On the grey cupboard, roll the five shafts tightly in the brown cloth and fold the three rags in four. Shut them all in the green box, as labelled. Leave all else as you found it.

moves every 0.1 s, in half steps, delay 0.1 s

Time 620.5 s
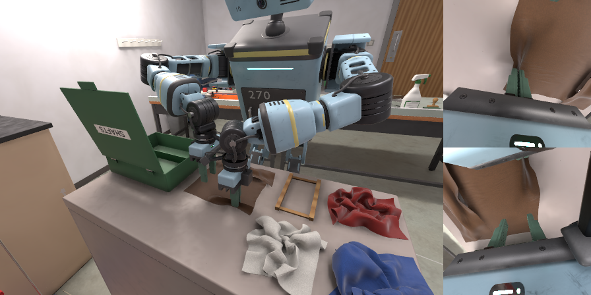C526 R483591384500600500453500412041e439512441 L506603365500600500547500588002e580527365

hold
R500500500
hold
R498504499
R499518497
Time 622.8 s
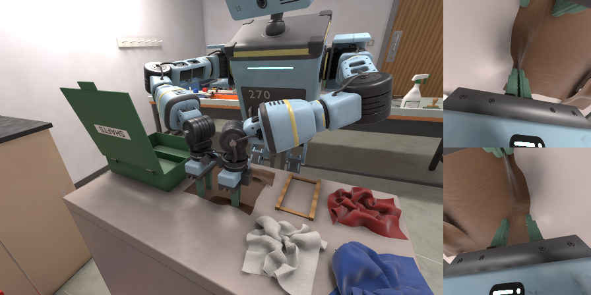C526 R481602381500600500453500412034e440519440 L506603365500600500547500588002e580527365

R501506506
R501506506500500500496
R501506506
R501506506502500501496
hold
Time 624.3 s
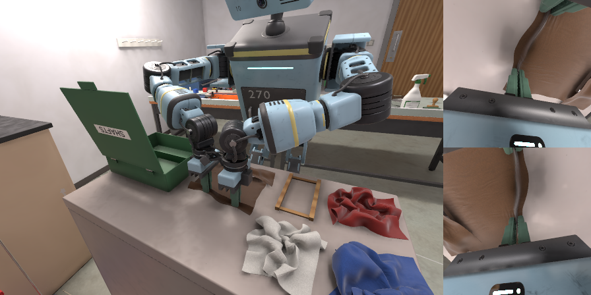C526 R483602384500600500453499412002e439519441 L506603365500600500547500588002e580527365

R503506507
R503508507
hold
R501506503
hold
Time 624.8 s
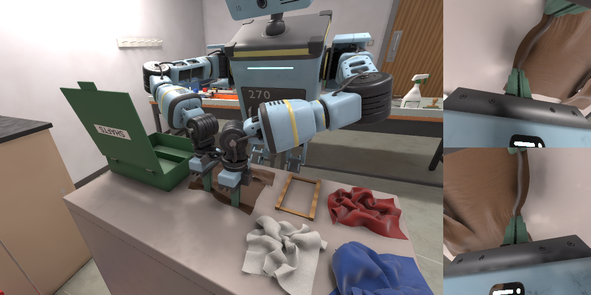C526 R483602385500600499453499412002e439519441 L506603365500600500547500588002e580527365

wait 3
R494504494503500499500 L499496497
R491500485 L498492496
R488496481 L496492495
R489494479 L497492493
R489494479 L495494490
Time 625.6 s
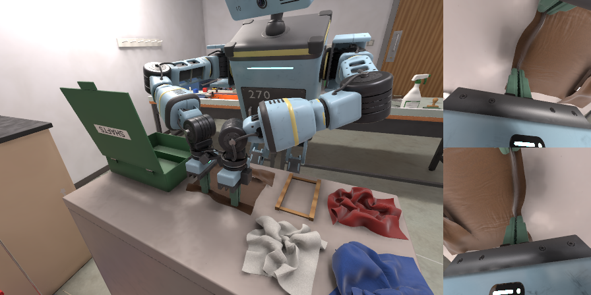C526 R481601381500600501453501412002e440520440 L505601364500600500547500588002e579526365

R488498481 L491498485
R488500481 L488500481
R489500479 L488500481
R489500479 L491500480
R489500479 L491500480
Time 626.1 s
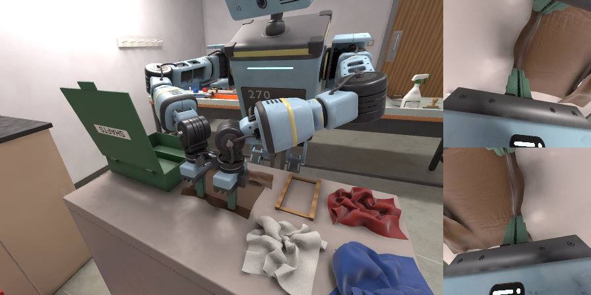C526 R478601375500600501453501412002e442521438 L503601359500600500547500588002e577527366

R488500481 L488500481
R488500481 L488500481
R489500479 L489500479
R491500480 L491498480
R490500482 L490498482
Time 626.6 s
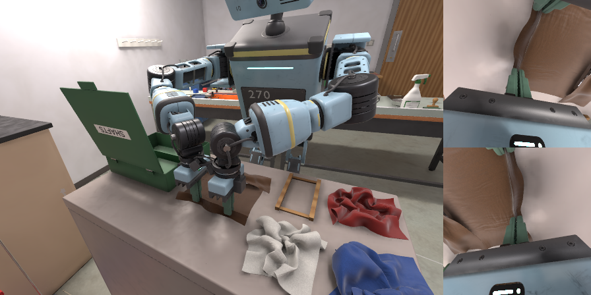C526 R476601370500600501453501412002e445522436 L500601354500600500547500588002e573528368

R490498482 L490500482
R493500489 L493500489
hold
hold
hold
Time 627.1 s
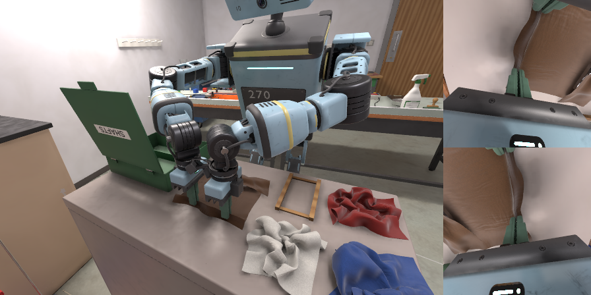C526 R474601368500600501453501412002e446523435 L499600351500600500547500588002e571528369

R504484505e496482500 L501484506
R508466510 L504466512e514476490
R509460513499498502500 L509458515e519470488
R510460514 L509456515e518472490
R512460519 L512456522502500501500e522474488
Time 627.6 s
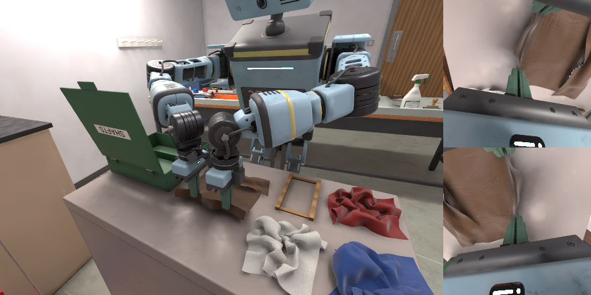C526 R476594370499600500454500411002e445517436 L500593354500600500547500588002e574524367

R513454525 L513448527
R513454527 L519446531
R516454527 L519448533
R517462532 L521456537
R520468539 L524462544
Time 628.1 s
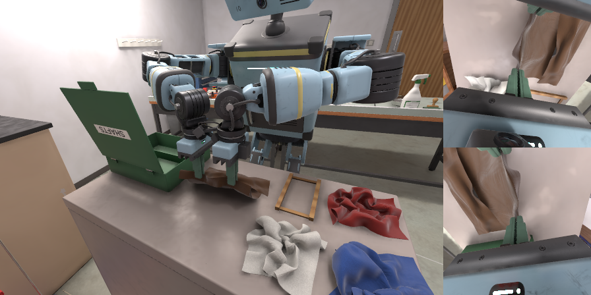C526 R480582377499600500454499411002e441510440 L504579362499600500547500588002e580516364

R522470540 L526466549e523470493
R522472540 L527468548e520474494
R524480544497500501500 L527478550497500501500e522480495
R525488547493500503500 L530488554493500503500e522486495
R526492549493500503500 L530490557492500505500
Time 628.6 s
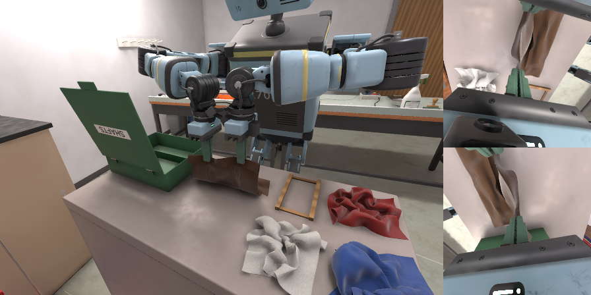C526 R487574390498600497454496411002e436504446 L512571377498600497547504588002e588509361

R526498549493500503500e491486514 L533496556493500503500
R526504549492500505500e493486512 L530506557493500503500
R528514553492500505500e497498505 L531518560493500503500
R528520553493500503500e499502502 L533524561492500505500
R527522550493500503500 L532526558491500504500
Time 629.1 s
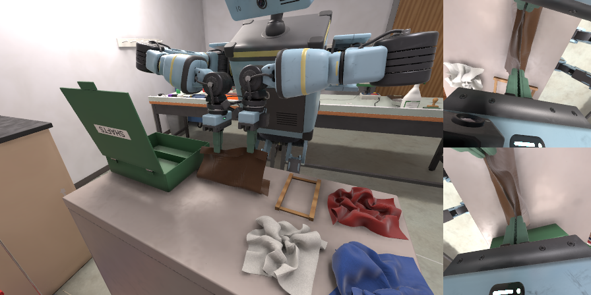C526 R494577404494599490454488412002e434502448 L521574393494599490547512588002e590508361

R522524540492500505500 L527530548492500505500
R516530531493500503500 L520536536493500503500
R513530525493500503500 L516538531493500503500
R513530525492500505500 L514536530492500505500
R512530519492500505500 L513534525492500505500
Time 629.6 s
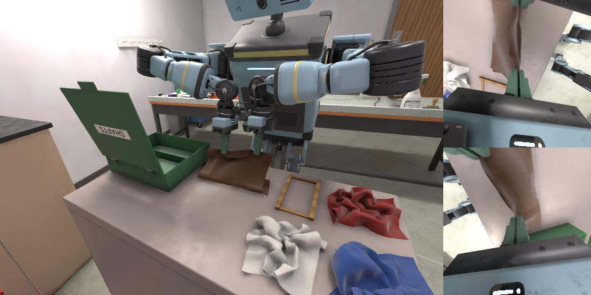C526 R498584412491598483454481413002e435504447 L526582403490598483546520587002e587512361

R508528514492500505500 L511534516492500505500
R506528513492500505500 L509534513492500505500
R507526511493500503500 L506530513493500503500e481514507
R505516508494500501500 L504518509
hold
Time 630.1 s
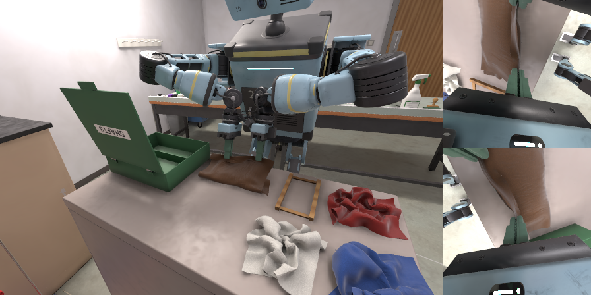C526 R500591416487596476455473415002e437511443 L529591408487596476545527585002e582517363

R500500500
hold
R500502500 L501502498497500501500
R500512500498500503500 L500512500494500501500
R499522502495500504500 L501524503493502503500
R501526503492500505500 L502530501492502505500
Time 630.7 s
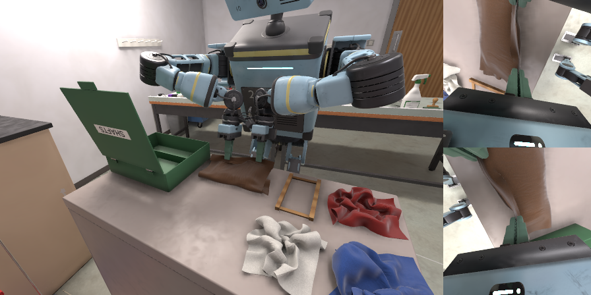C526 R500593416486596474455471415002e438513442 L529593408486595474545530584002e581519364

R502526501491500504500e512520489 L500530500492500505500
R503528502492500505500e514518485 L501530503491500504500
R502526504492500505500 L501528503491500504500
L500516500
R500504500
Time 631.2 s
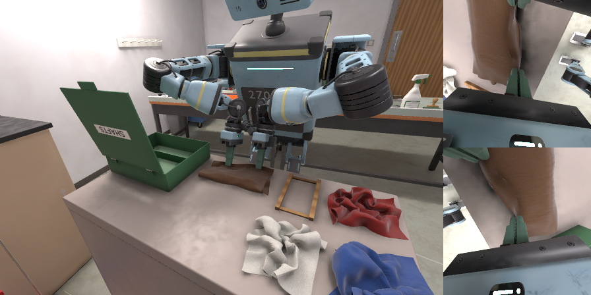C526 R501600417482593467457463418002e440518440 L529601409483593467544538581002e577525365

L500500500
hold
hold
R503500507 L502500504
R505500510 L503500507
R507502511 L505500508
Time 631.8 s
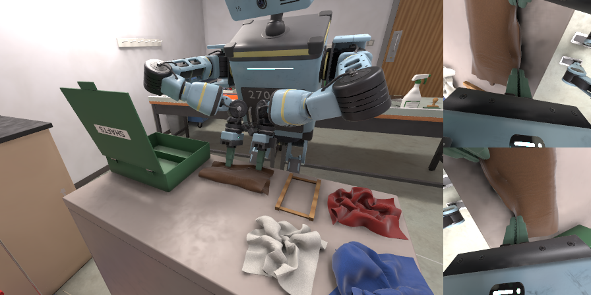C526 R501600418482593467457463418002e441518439 L529601409482593467544538581002e577525365

R507502511 L505500508
R506500513 L503502507
R506500513 L503502507
R507502511 L505500508502500501500
R505502510 L505500508
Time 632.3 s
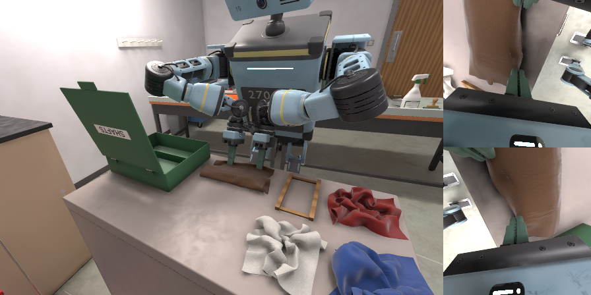C526 R503600421482593467457463418002e442520438 L530601411482593467544538582002e576526366

R503500507
hold
hold
hold
hold
R501500503498500499510 L501500503500500500510
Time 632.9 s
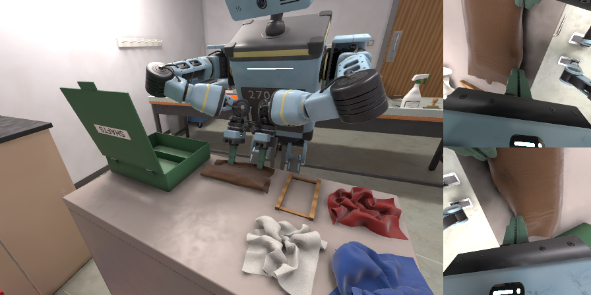C526 R503600422482593467457463418002e442520438 L531601411482593467544537582002e576526366

R502498504498500499520 L502498504500498500520
R502498504 L502498504
R504494505501500498511 L502494504501500498508
R506478509504500498500 L506478509504500498500
R508462514507500497506 L510462514505500496506
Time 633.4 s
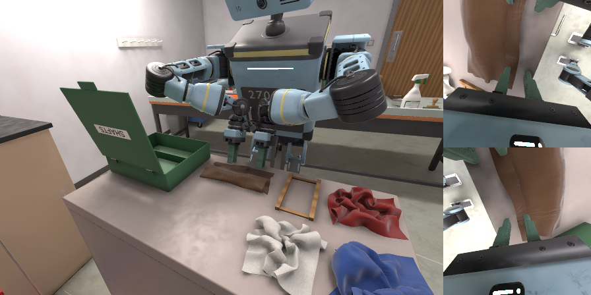C526 R504598423484593468456464418028e442519439 L531599413483593468544536583028e576526366

R509454515508500495500e496464502 L512456515508500495500e504470498
R508456510508500495512e495462504 L511456509508500495500e510464492
R505470484511500493500 L517460477511500493500
R501484461516500493512 L521466445515500491504
R499488445517500492500 L524470428517500492500
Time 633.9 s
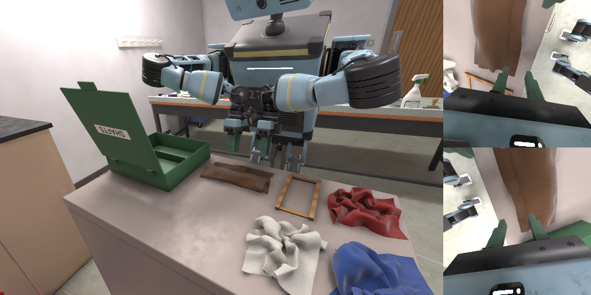C526 R506589421488597477455475415058e440511440 L536587409489597478545525585038e587516362

R499488445515500491512 L527472427517500492500
R498488447515500491500 L526470429515500491500
R497490448514500492506 L522470431514500492500
R498500454511500493500 L520482439513500494500
R503510462510500495506 L519492448509500494500
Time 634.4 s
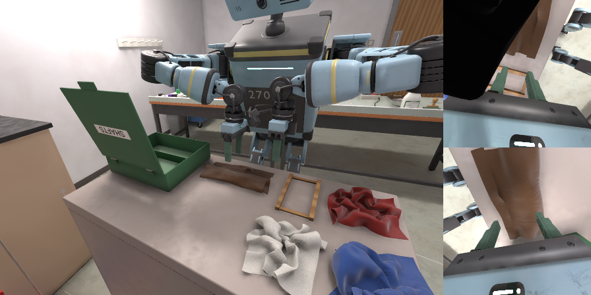C526 R506586407496600492453491412076e440510441 L542580390495600492547509588038e611510358

R504514464508500495500 L518496452508500495500
R502514466507500497506 L517496451508500495500
R504514467507500497500 L517498451508500495500
R503512469507500497500 L516498456507500497500
R500508481504500498500 L512498474504500498500
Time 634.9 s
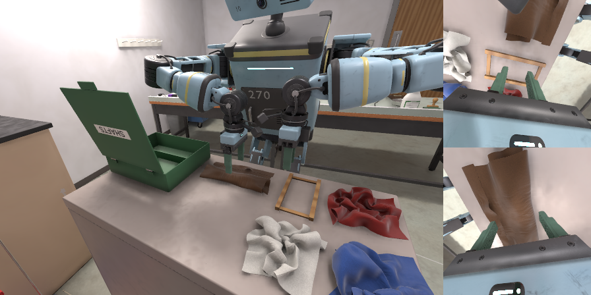C526 R507590398500600499453499412088e444514437 L547579377499600500547501588038e621511359

hold
R500500500
hold
hold
hold
R500514500e505502496
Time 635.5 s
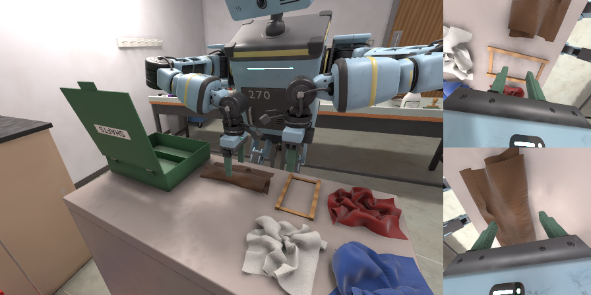C526 R507590397500600500453500412088e444514437 L548579376500600500547500588038e621511359

R502530501e505510496 Le497492501
R501536503
R501534503
R502534501
R500530500
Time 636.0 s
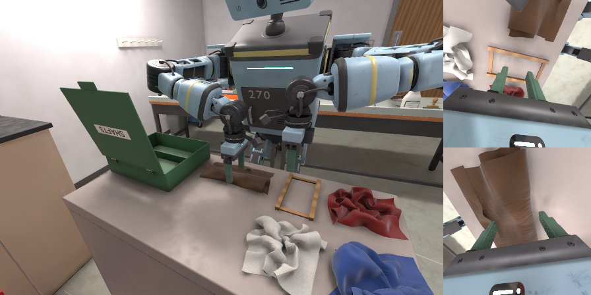C526 R507597398500600500453500412088e445518436 L548579376500600500547500588038e621510359

R500518500
R500506500
hold
R500500500500500500493
hold
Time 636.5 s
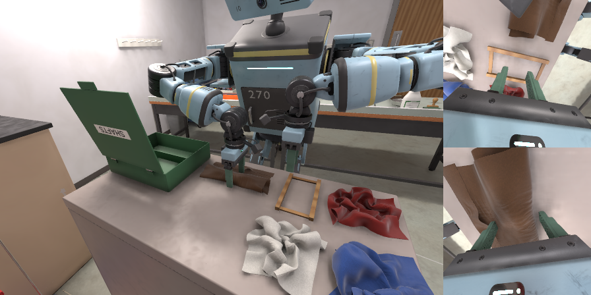C526 R507602397500600500453500412088e445520436 L548579376500600500547500588038e621510359

hold
hold
R500500500500500500493
R499500497
R499500497500500500493
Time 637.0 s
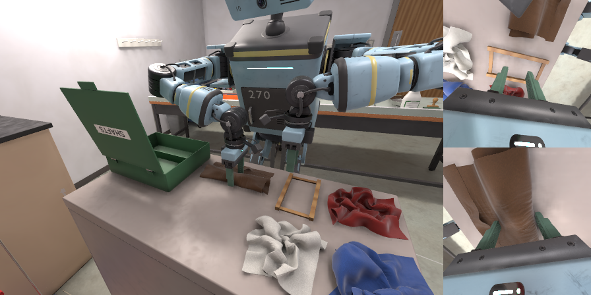C526 R507602397500600500453500412074e445520436 L548579376500600500547500588038e621510359

R499500497
R498500499500500500490
R498500499500500500490
hold
hold
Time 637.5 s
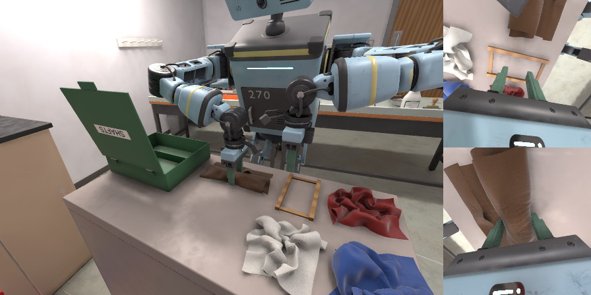C526 R507602397500600500453500412057e445521436 L548579376500600500547500588038e621510359

R499500497500502500497
hold
R500500500500500500500
R500500500500500500493
hold
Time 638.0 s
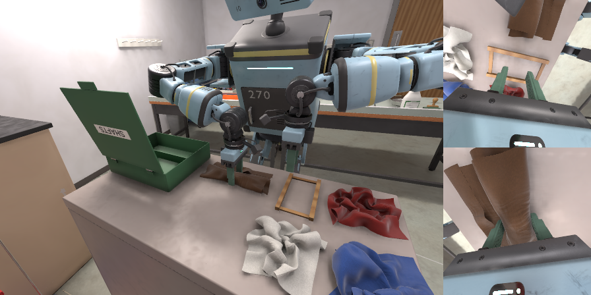C526 R507602397500600500453500412053e445521436 L548579376500600500547500588038e621510359

R500500500500500500490
R500500500500500500490
hold
hold
hold
R500500500500500500490
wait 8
R500498500
R500496500
R500494500
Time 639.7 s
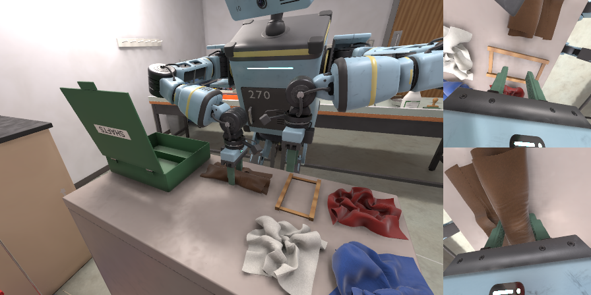C526 R507602397500600500453500412050e445521436 L548579376500600500547500588038e621510359

R500494500500498500500
R500492500 L500500500
R500492500
R500492500499500502500
R500490500
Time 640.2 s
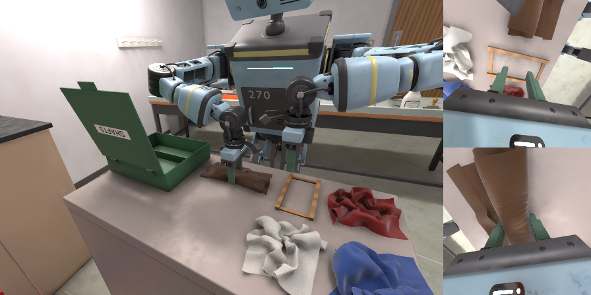C526 R506601397500600500453500412050e445520436 L548579376500600500547500588038e621510359

R500490500
R500490500
R500486500
R500484500
R500488500
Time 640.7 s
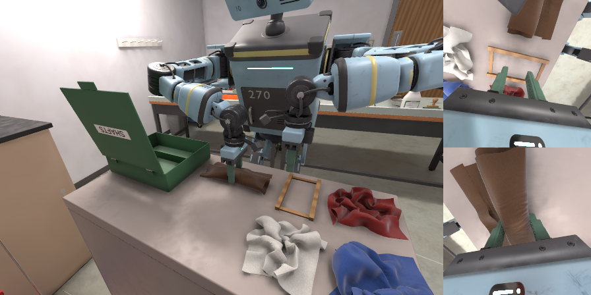C526 R506599397500600500453500412050e445519436 L548579376500600500547500588038e621510359

R500490500
R500490500
R500490500
R502490501
hold
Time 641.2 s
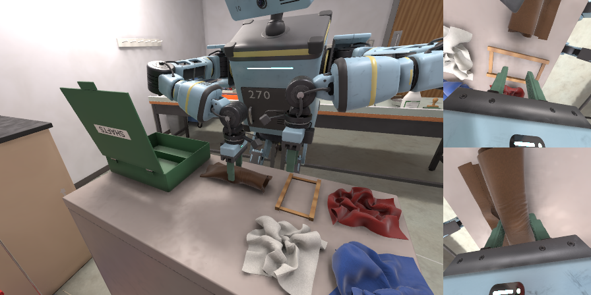C526 R506597397500600500453500412050e445518436 L548579376500600500547500588038e621510359

hold
R500496500
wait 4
R500482500
R500470500e500478500
R500464500e500476500
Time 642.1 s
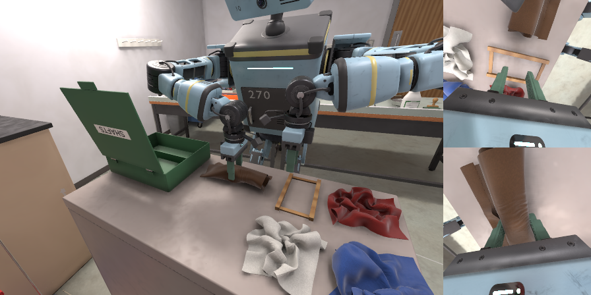C526 R506596397500600500453500412050e445517436 L548579376500600500547500588038e621510359

R500468500500500500490e499482502
R500476500501500498460e495486504
hold
R499498502
hold
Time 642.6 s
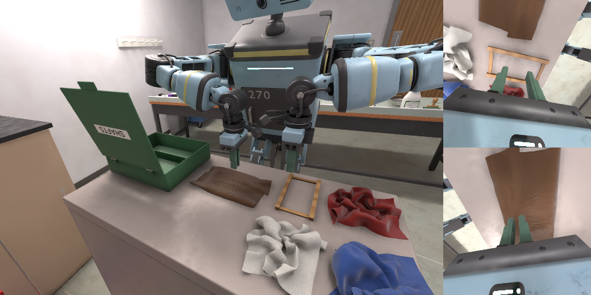C526 R507588397500600500453500412000e444512437 L548579376500600500547500588038e621510359

R500502500
R494502501500500500515 L494504501
R471502508 L469514509
R447502516500500500527 L441524515
R433502519 L430528517
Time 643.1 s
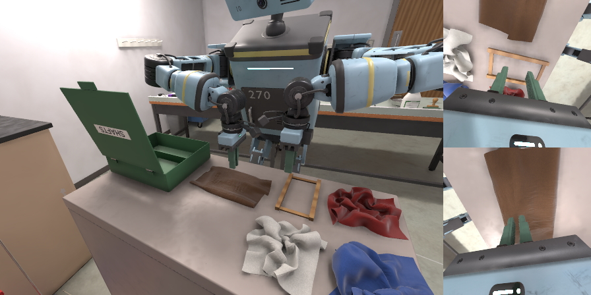C526 R502588398500600500453500412021e439513441 L543581377500600500547500588038e614512358

R436502519500500500506 L433528517
R445510515 L446532511
R450518511499500502505e475500532 L456534506e453516503
R451520510 L462536504e459516505
R457516508 L465530504e464516505
